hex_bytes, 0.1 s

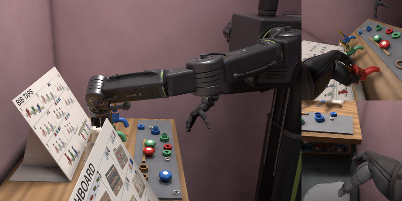R 232 594 1328, 8 84 -53, -88 31 36, 81, tips 13 -10 103, 18 89 104, 3 90 105, -11 90 102, -24 88 86. L -134 445 921, 0 100 -2, 11 -2 -99, 27, tips 15 -20 104, 20 -59 105, 4 -59 105, -9 -35 47, -18 -35 42. Camera 570, 1 33 94, 100 -3 0

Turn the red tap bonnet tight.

8018068018008008000008008008008008008008008008008008008008008008007FB7FF8037FB7FC814D957FA8678348017CD8147FD7D381A800800800800800800
